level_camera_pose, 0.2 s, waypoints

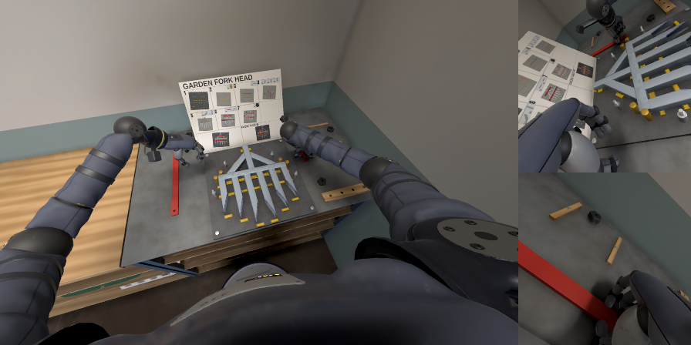R 208 630 517, 0 100 0, 96 -1 28, 11, tips 18 28 107, 18 64 108, 6 45 63, -10 43 56, -22 42 51. L -249 517 401, 1 100 -1, -81 0 -59, 31, tips 15 -24 124, 23 -70 125, 7 -69 125, -10 -40 66, -21 -40 59. Base. Head -14 56. Camera 1477, 0 83 56, 100 0 0
R552657379500600500596499528011t500500500i500500500m500500500r500500500l500500500 L438629350501600499419500441031t500500500i500500500m500500500r500500500l500500500 B500500500 E500500

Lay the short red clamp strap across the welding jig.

R552657379500600500596499528000t501511495i502488494 L434629349500600500418500443031r500500499
